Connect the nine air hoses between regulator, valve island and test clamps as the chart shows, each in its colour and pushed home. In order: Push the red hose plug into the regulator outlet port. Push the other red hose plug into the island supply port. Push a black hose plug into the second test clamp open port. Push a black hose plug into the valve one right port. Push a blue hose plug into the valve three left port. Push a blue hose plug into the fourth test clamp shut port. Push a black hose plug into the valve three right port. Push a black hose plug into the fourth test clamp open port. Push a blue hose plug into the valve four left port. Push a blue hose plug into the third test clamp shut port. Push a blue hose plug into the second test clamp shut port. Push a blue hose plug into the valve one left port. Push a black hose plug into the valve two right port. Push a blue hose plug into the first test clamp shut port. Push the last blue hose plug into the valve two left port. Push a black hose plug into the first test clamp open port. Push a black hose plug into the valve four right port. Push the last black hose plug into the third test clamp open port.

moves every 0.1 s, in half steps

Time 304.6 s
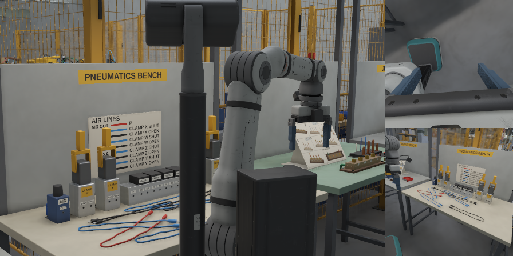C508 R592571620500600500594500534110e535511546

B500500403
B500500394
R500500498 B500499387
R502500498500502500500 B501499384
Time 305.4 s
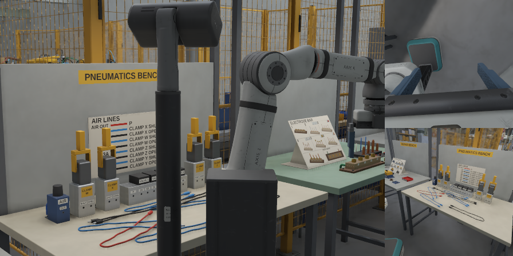C508 R629570580501600501599499487110e546511541

B501500389
B499501393
B501496399
B499497402
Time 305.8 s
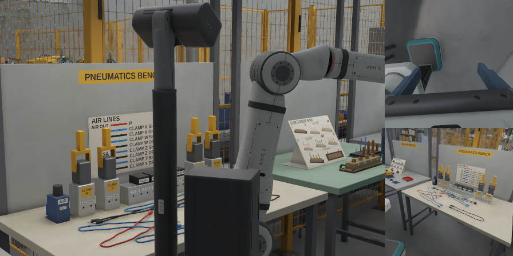C508 R643571556501600500593500464110e552511538

B497501407
B499497414
B500495423
B497499435
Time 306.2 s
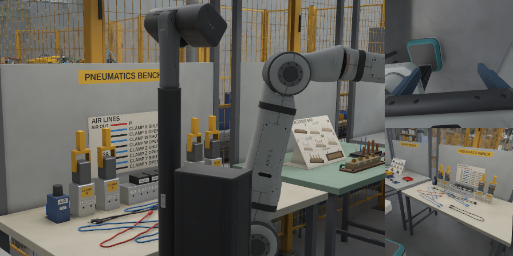C508 R649572535500600500585501447110e554511533

R484490499 B499498441
B500495452
R513508503 B500497463
R494498501500498500500 B499498474
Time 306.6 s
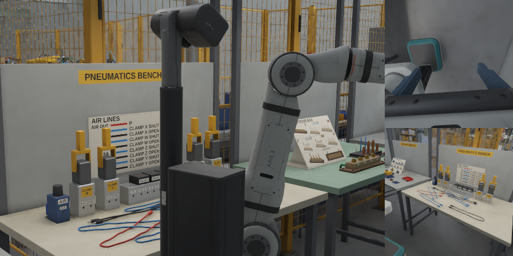C508 R648572521500600500578500438110e555511530

R492496501 B501497483
B504497490
B509497494
B516497497
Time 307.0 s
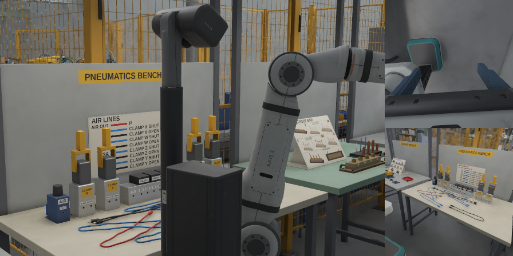C508 R649571520500600500577500436110e557511531

R502500501 B523497501
B530498506
B536499509
B541499510
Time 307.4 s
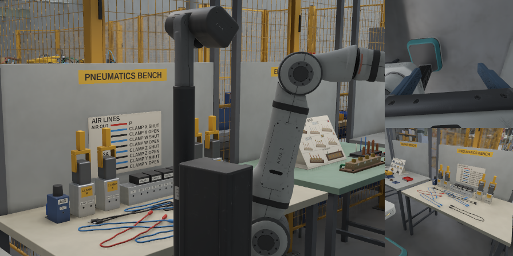C508 R657571527500600500576500435110e565511540

B546500510
B550500509
B553500509
B555501509
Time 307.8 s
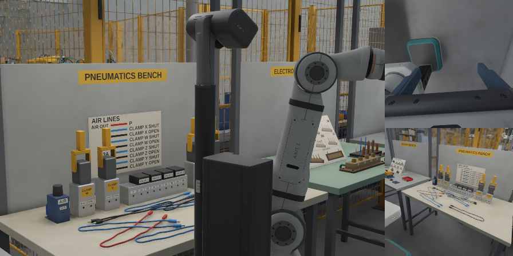C508 R670571543500600500576500435110e578511555

B557501509
B557501509
B556502509
B555502509
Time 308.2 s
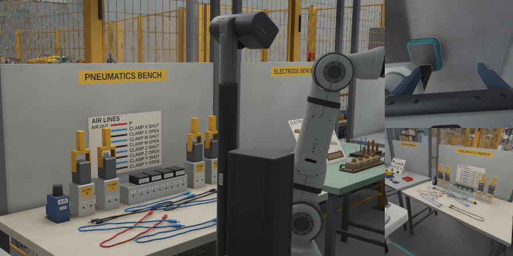C508 R685571561500600500576500435110e593511573

B553502508
B549503508
B545503507
B540503505
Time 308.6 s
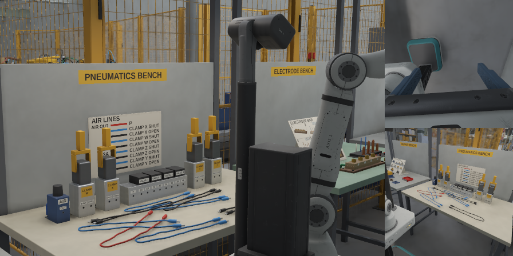C508 R699571577500600500576500436110e606511589

B535503502
B528503501
B522504499
B515504497
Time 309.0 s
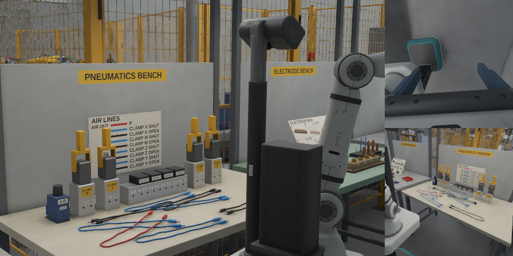C508 R707571588500600500577500436110e614511599

B508504496
B503504497
B502504502
B504504511
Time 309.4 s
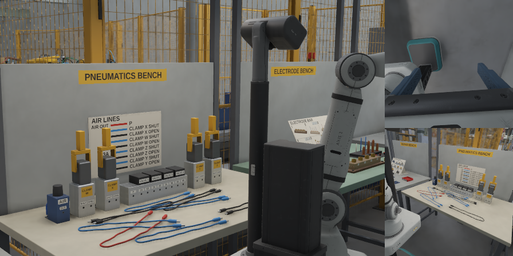C508 R708571590500600500577500436110e616511601

B507504522
R500500503 B509504535
R500500503 B511504545
B513505555
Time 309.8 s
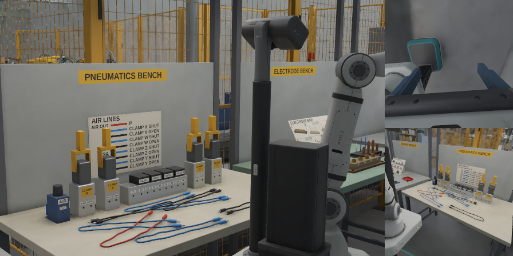C508 R710571601500600500581500442110e617511605

B515505562
B517505567
R500500500 B519505574
R500500500 B521506581
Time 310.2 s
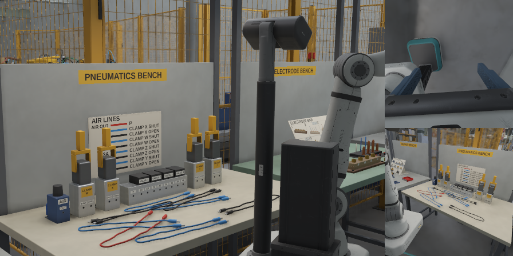C508 R711571625500600501589500455110e618511616

B522505584
B523505590
R502500496 B526508594
B526506592
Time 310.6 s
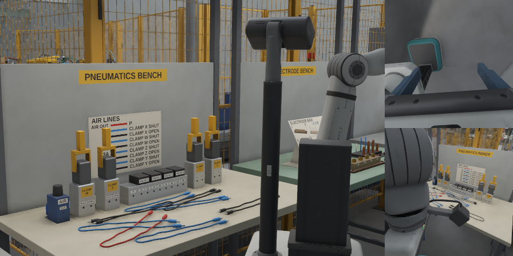C508 R704571661500600500597500477110e617511630

B524502592
B526506596
B528508589
B524503586
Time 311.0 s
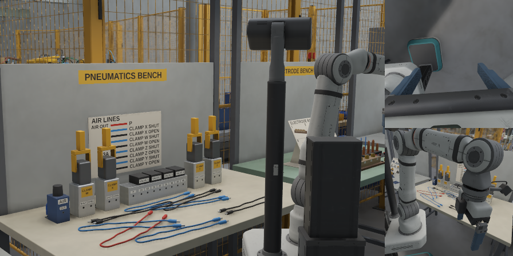C508 R688571699501600500600499502110e613511645

B525506591
B528511583
B526506579
B522504580
